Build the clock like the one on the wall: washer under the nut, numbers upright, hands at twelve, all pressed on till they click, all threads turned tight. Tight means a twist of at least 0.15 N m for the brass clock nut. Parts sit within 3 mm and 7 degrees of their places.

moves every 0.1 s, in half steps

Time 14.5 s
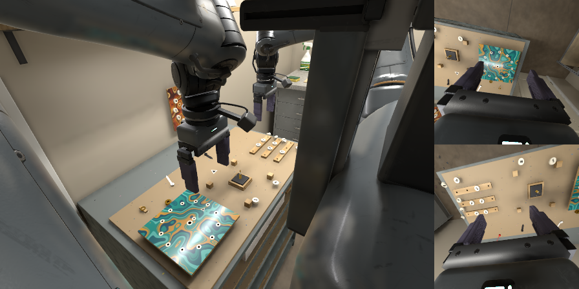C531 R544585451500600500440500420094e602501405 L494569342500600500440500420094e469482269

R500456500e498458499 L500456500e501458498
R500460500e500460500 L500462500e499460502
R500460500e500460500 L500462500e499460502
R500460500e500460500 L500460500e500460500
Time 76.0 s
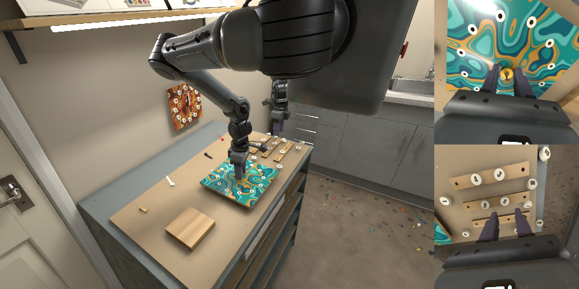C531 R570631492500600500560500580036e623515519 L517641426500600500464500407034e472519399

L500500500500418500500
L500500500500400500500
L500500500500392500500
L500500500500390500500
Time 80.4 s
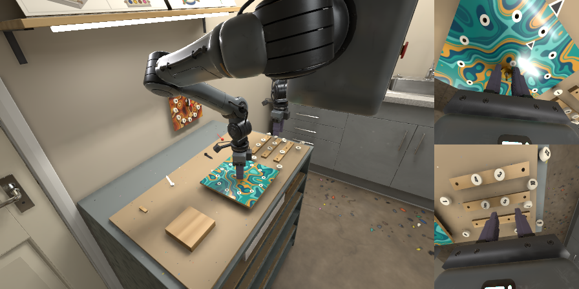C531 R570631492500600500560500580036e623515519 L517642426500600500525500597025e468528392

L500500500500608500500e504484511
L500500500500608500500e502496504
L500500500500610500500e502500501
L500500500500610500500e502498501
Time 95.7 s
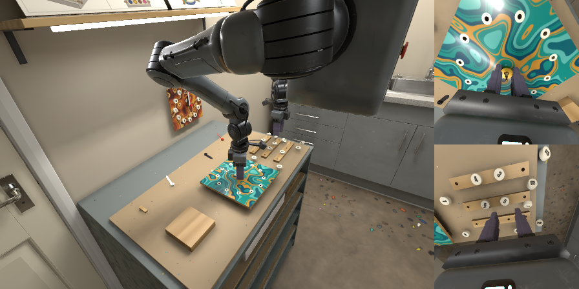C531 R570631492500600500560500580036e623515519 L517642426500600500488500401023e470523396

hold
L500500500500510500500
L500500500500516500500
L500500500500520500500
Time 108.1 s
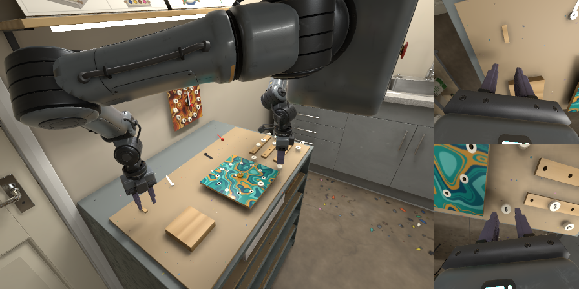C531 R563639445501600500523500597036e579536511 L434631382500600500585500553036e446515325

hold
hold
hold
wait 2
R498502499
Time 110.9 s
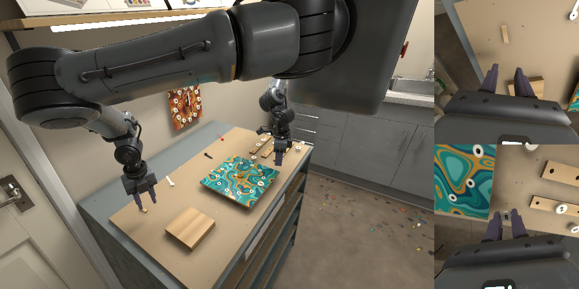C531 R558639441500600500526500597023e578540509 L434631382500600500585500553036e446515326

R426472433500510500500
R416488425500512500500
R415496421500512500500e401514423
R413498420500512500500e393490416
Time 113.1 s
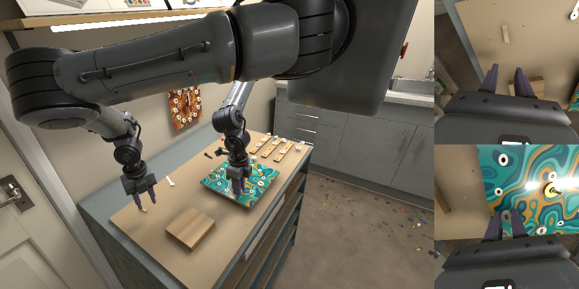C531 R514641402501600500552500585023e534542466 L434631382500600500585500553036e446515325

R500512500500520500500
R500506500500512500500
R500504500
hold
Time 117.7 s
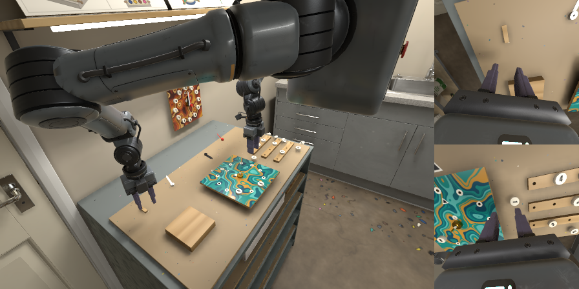C531 R535633461500600500560500580036e573525513 L434631382500600500585500553036e446515325

R511542527
R502530507
hold
hold
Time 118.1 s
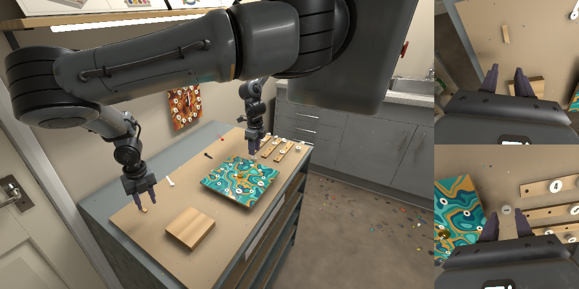C531 R537639465500600500560500580036e575528513 L434631382500600500585500553036e446515326

hold
R500520497
R500540497
R500544497498500499500
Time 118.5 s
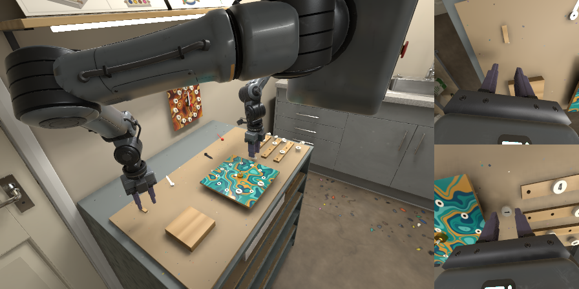C531 R537644465500600500560500580036e575530512 L434631382500600500585500553036e446515326

R500534500e491514492
R500518500
hold
hold
R499500502500500500464
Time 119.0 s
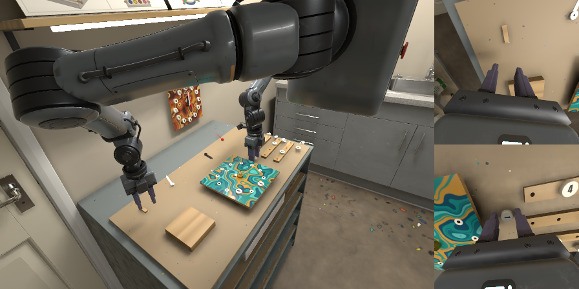C531 R537648464500600500560500580036e573532511 L434631382500600500585500553036e446515325

hold
R500500500
hold
hold
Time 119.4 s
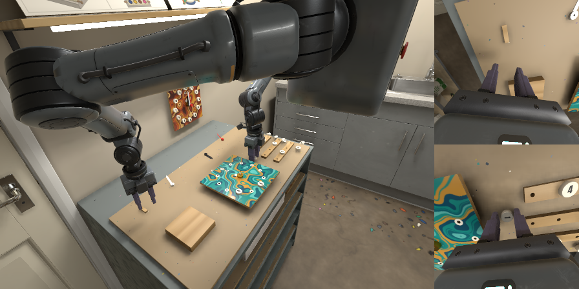C531 R537648465501600500560500580025e573532511 L434631382500600500585500553036e446515325

hold
hold
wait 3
R498478499500492500500
R493456496500482500500
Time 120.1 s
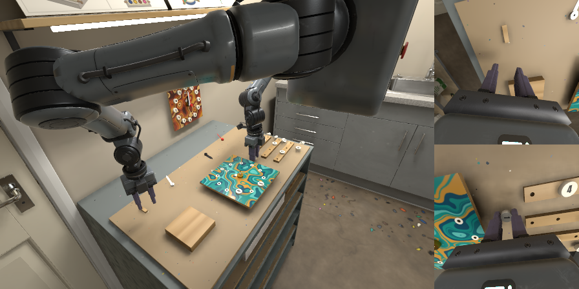C531 R537646464501600500558500581023e573531511 L434631382500600500585500553036e446515325

R476452488500462500500
R462462476500440500500
R453476472500430500500
R452488473500430500500
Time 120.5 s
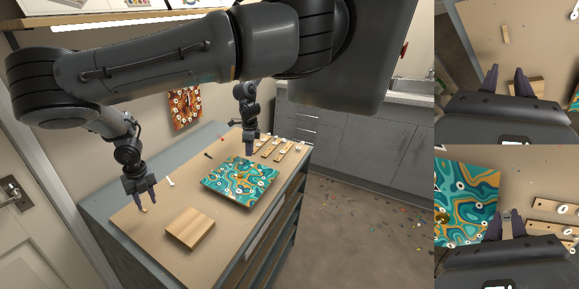C531 R529638460500600500522500598023e565526509 L434631382500600500585500553036e446515325

R453494472500432500500e439482467
R452494470500432500500
R449494471500430500500
R452494470500430500500
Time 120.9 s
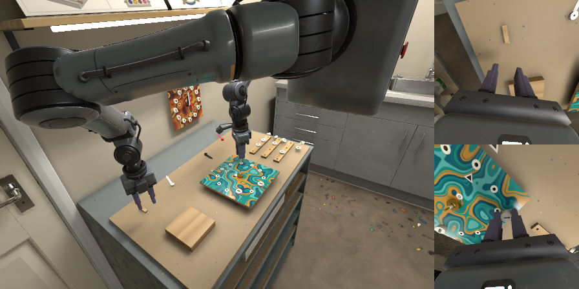C531 R519637454501600500470500595023e552522502 L434631382500600500585500553036e446515326

R453494472500430500500
R456496474500434500500
R464502481499448502500
R477512486499462502500
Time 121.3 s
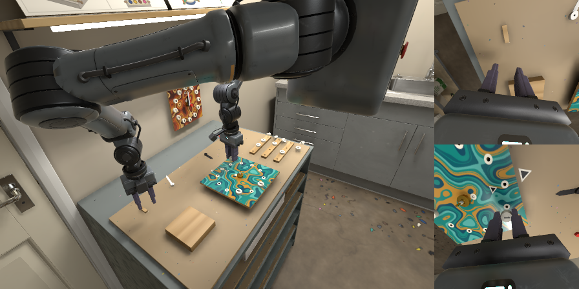C531 R509636448500600500429500571023e543519494 L434631382500600500585500553036e446515326

R491516495500480500500e496518492
R498514499e507524501
Re507514504
hold
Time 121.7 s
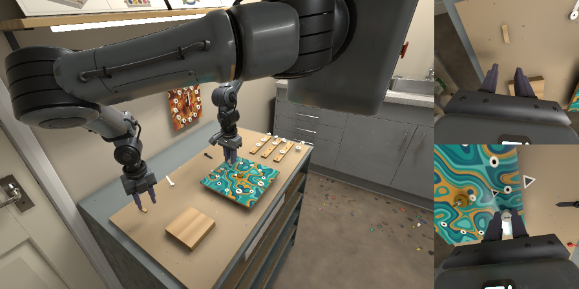C531 R508639448500600500423500564023e543522493 L434631382500600500585500553036e446515325

R500500500
hold
hold
R500504500
R500508500500498500500
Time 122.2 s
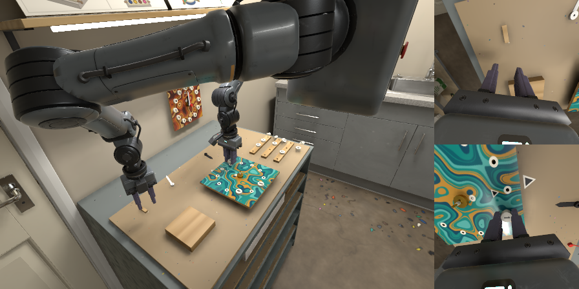C531 R508639448500600500423500564023e543523493 L434631382500600500585500553036e446515325

R501508498500488500500
R498508499500478500500
R497510500500474500500
R500512500500476500500
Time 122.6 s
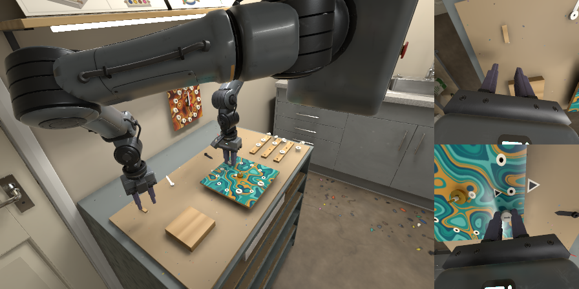C531 R508642448500600500414500551023e542523492 L434631382500600500585500553036e446515325

R500508500500486500500
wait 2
R503504500500500500510
R503504500500500500508
hold
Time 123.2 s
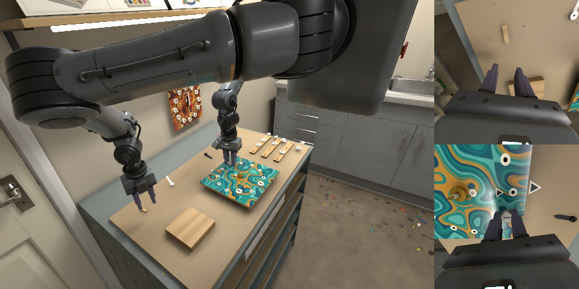C531 R508642448501600500412500547023e542523491 L434631382500600500585500553036e446515325

hold
hold
R500502500
R499498502
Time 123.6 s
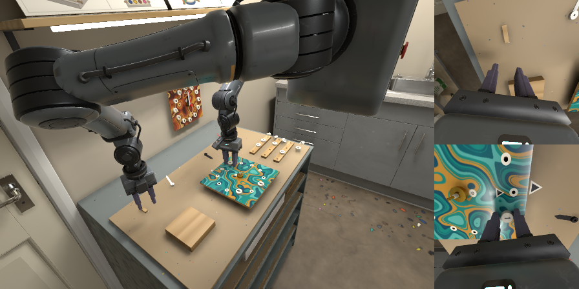C531 R508642448501600500412500547031e542523491 L434631382500600500585500553036e446515325

R500486500
R500476500
R500484500
hold
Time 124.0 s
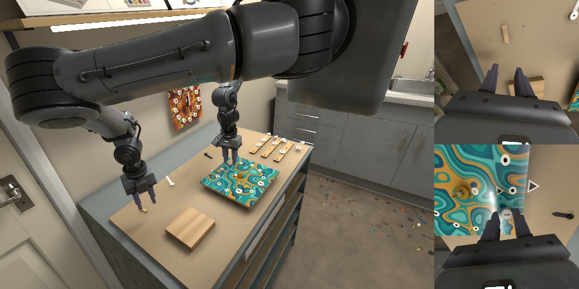C531 R508639448501600500412500547031e542521492 L434631382500600500585500553036e446515325

hold
R500500500500500500481
hold
hold
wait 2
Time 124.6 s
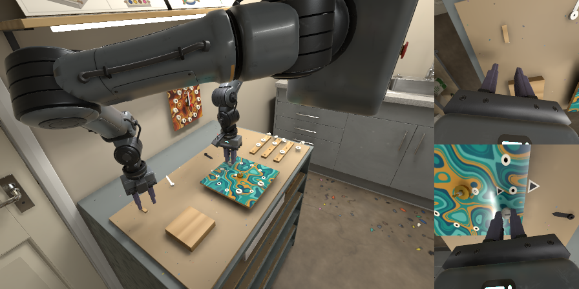C531 R508639448501600500412500547013e542521492 L434631382500600500585500553036e446515325

hold
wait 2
R500506500
R500516500
R498524499
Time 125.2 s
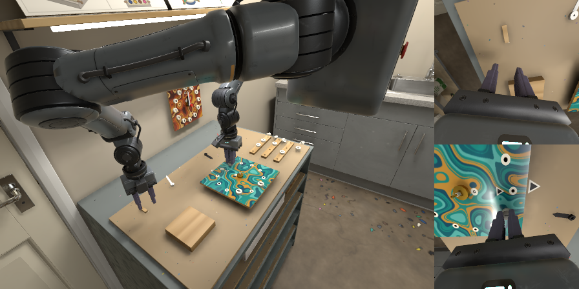C531 R508640448501600500412500547012e542522492 L434631382500600500585500553036e446515325

R498528499e505526497
R500534500e508530499
hold
R500500497500500500500
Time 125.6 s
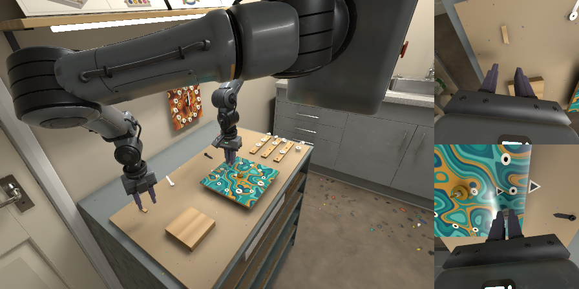C531 R508640448501600500412501547012e543523492 L434631382500600500585500553036e446515326

hold
hold
hold
hold
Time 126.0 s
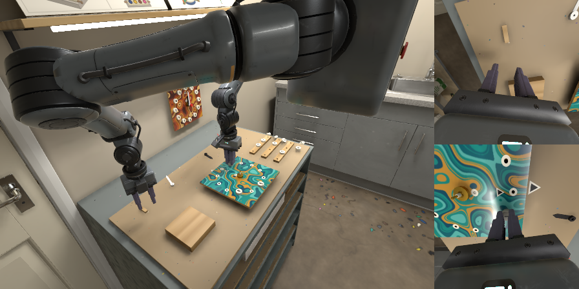C531 R508640447501600500412501547012e542523492 L434631382500600500585500553036e446515325

R500494500
R502484501500500500524
R505466507500504500500
R514456517500510500500
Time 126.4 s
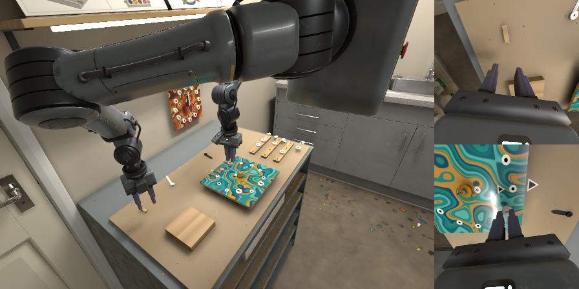C531 R509635448501600500413501549012e543520494 L434631382500600500585500553036e446515325

R538468548500518500500
R564490574500524500500
R576504590500528500500
R578510591500530500500e604506566
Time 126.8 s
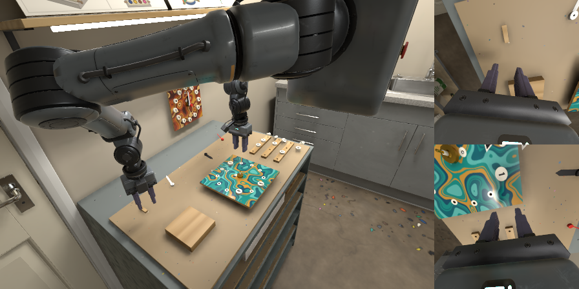C531 R523633465500600500424500565036e557517506 L434631382500600500585500553036e446515325

R578512591500528500500e612508559
R579512589500528500500e618512549
R576512590500528500500e621514539
R573514584500528500500e608504527
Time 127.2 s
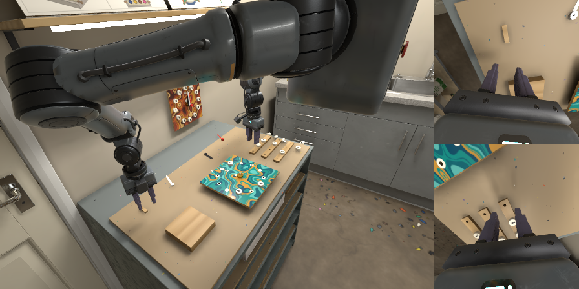C531 R540635484500600500439501580036e583519518 L434631382500600500585500553036e446515326

R556516564500522500500
R534518541502514501500
R516514518
R505504504500502500500
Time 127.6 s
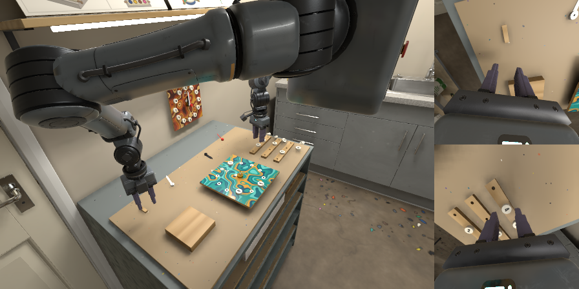C531 R547638492500600500447500585036e595519520 L434631382500600500585500553036e446515326

hold
hold
R498522499
R498542499
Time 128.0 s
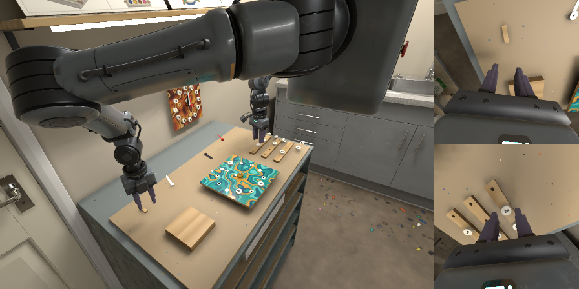C531 R546642492500600500447500585036e594520519 L434631382500600500585500553036e446515326

R500542497
R500532500
R499518502e501518496
hold
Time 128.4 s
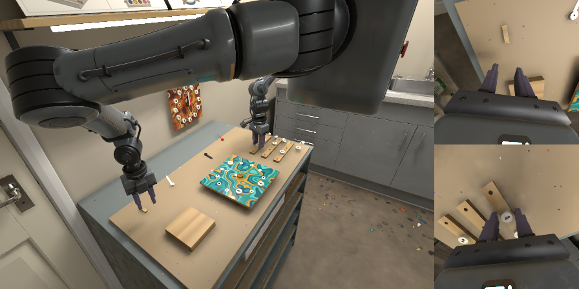C531 R546647492500600500447500585036e592525518 L434631382500600500585500553036e446515326

hold
R500500500500500500464
hold
hold
hold
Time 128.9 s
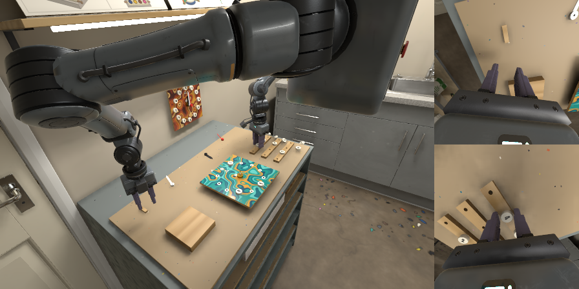C531 R546647492500600500447500585025e593525518 L434631382500600500585500553036e446515326

hold
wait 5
R502500501
hold
hold
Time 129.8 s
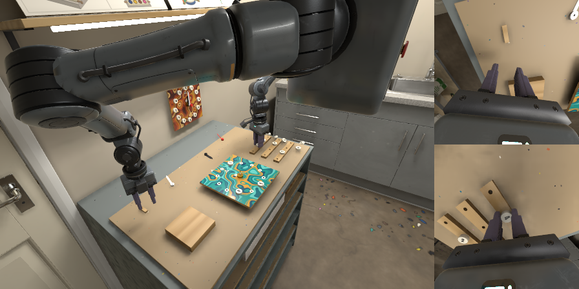C531 R546647492500600500447500585023e593525518 L434631382500600500585500553036e446515326

hold
R499490502
R500476500
R499464492
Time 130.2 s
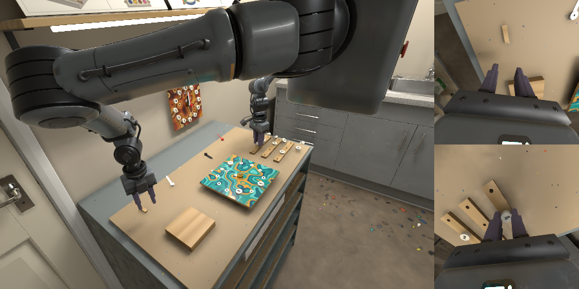C531 R546644492500600500447500585023e594524518 L434631382500600500585500553036e446515326

R496458476
R492466441500496500500
R490480406
R487490385501494498500
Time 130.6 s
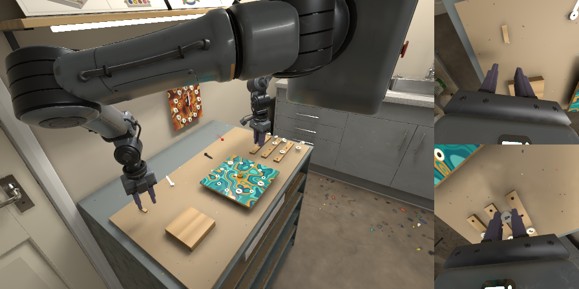C531 R545638476500600500445500584023e590523518 L434631382500600500585500553036e446515326

R485494384501494498500
R485496384498494499500e414530465
R488494383e411530457
R487494385500496500500e410532449
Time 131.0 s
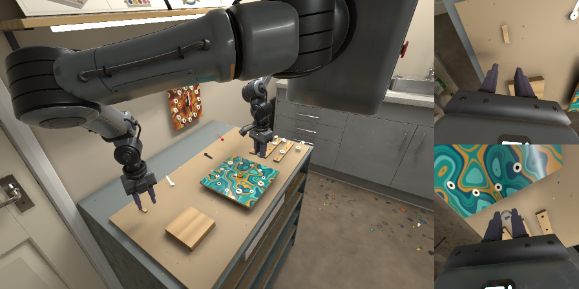C531 R541636451501600500442500581023e572530511 L434631382500600500585500553036e446515326

R486496392500494500500
R490504419
R495512449500498500500
R498514477
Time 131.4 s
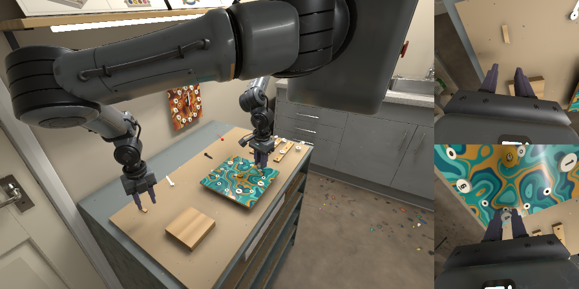C531 R539638435501600500440500580023e558536500 L434631382500600500585500553036e446515326

R499514494
hold
hold
hold
R497504500
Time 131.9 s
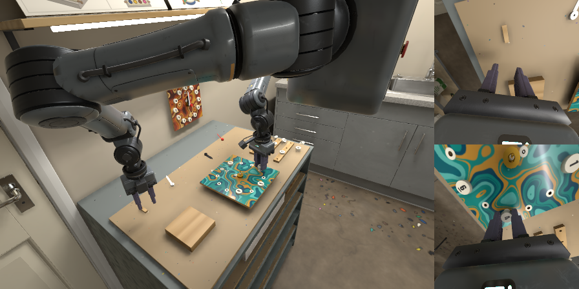C531 R539639435500600500440500580023e558538499 L434631382500600500585500553036e446515326

R496508499
R498508499500508500500
R500508500500518500500
R499510502500524500500
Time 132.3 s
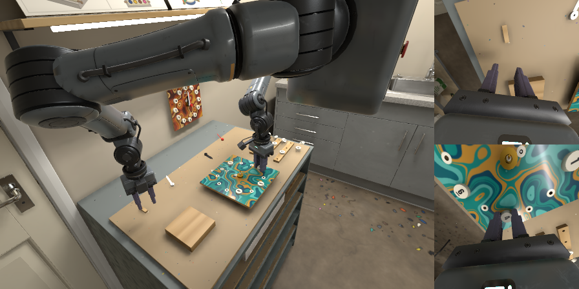C531 R539641435501600500445500584023e558539499 L434631382500600500585500553036e446515326

R500512500500522500500
R500508500500512500500
hold
hold
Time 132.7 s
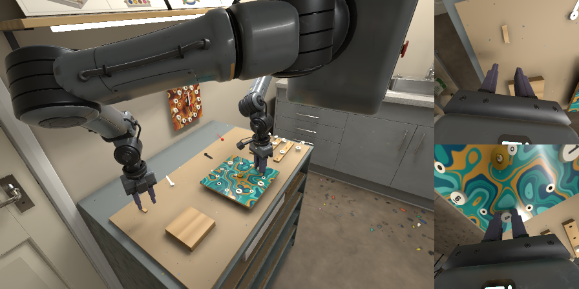C531 R539642435501600500454500589023e559540499 L434631382500600500585500553036e446515326

R500504500500500500510
R500504500500500500508
hold
hold
R500500500
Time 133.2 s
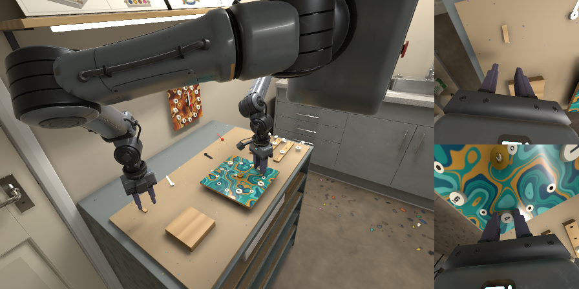C531 R539642435501600500454500589031e559541499 L434631382500600500585500553036e446515326

hold
R500492500
R500480500
R499478502
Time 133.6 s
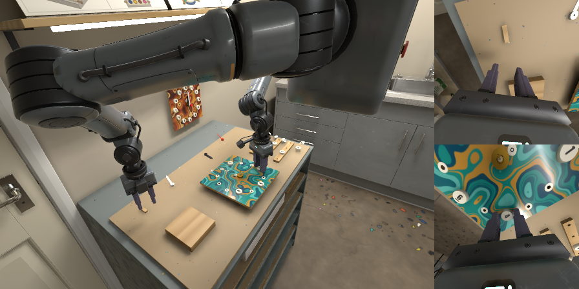C531 R539640435500600500454500589031e559540499 L434631382500600500585500553036e446515326

hold
hold
R503502500500500500481
hold
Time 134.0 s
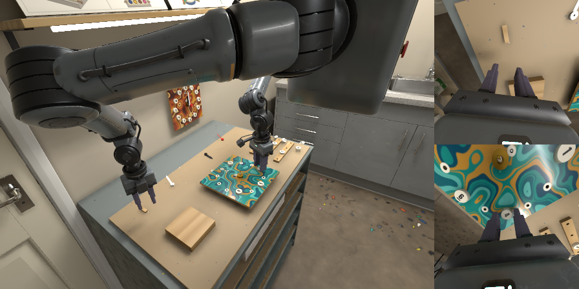C531 R539639435501600500454500589031e559539499 L434631382500600500585500553036e446515326

R500500500
hold
hold
hold
R500502500
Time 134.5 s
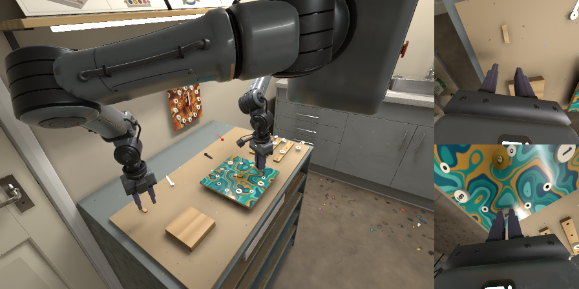C531 R539639435501600500454500589012e559539499 L434631382500600500585500553036e446515326

R500510500
R502520501
R500526500
R500532500
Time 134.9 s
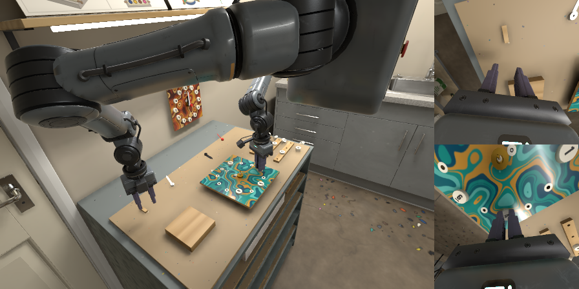C531 R539640435500600500454501589012e559540499 L434631382500600500585500553036e446515326

R500534500
hold
hold
hold
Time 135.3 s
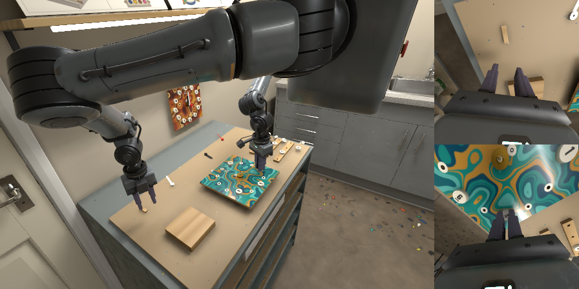C531 R539640435501600500454501589012e559540499 L434631382500600500585500553036e446515326

R500510500
R502488501
R505466504
R511454512502500501524
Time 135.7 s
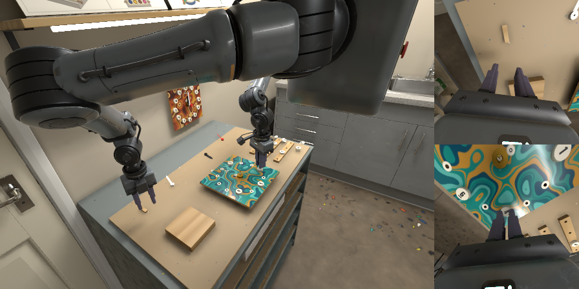C531 R540636436500600500454500589012e559538500 L434631382500600500585500553036e446515325

R532466537
R554484560
R567498576e595472561
R570508579e609472557
